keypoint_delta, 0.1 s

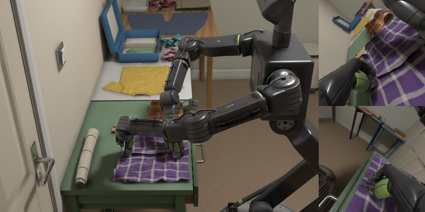R 53 1033 1423, 13 99 -2, -2 -2 -100, 2, tips 15 36 125, 25 49 125, 7 55 125, -9 40 66, -21 39 59. L -162 1032 1429, -14 99 2, 1 2 -100, 4, tips 16 -37 125, 24 -62 125, 7 -51 126, -10 -40 66, -22 -39 59. Base. Camera 1828, -2 50 87, 100 3 0

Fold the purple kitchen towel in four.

R500506501501499496501499505t502521492i495488495m499488496r500500497l501500497 L501506500500500503501500494t502475489i498511496m497515492r500500497l501499497 B500500500
